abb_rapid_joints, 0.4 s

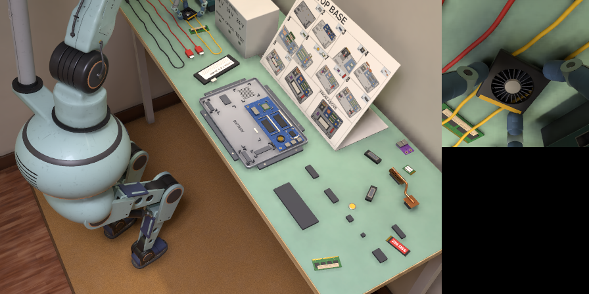R joints -18 29 92 -5 49 20, 492 165 15, 1 0 -100, 100 2 1, 60, tips 0 -37 146, 33 19 147, -34 19 146. Torso joints 153. Base. Camera -517 -1050 1199, 44 45 -78, 72 -69 0
MoveAbsJ [-18.0,28.6,91.6,-4.5,48.6,19.6], vmax, fine, tool0;
g_MoveTo 60.0;
Set_thumb [0.0,-36.6,146.1];
Set_index [33.3,18.6,146.5];
Set_middle [-34.1,19.3,146.1];
Set_torso [152.7];
Set_base [0.0,0.0,0.0];

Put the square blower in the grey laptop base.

MoveAbsJ [-18.0,27.1,91.1,-4.4,50.5,19.4], vmax, fine, tool0;
g_MoveTo 45.0;
Set_thumb [0.0,-29.2,144.9];
Set_index [21.0,12.7,143.1];
Set_middle [-22.5,13.1,142.8];
Set_base [-0.1,0.0,0.0];
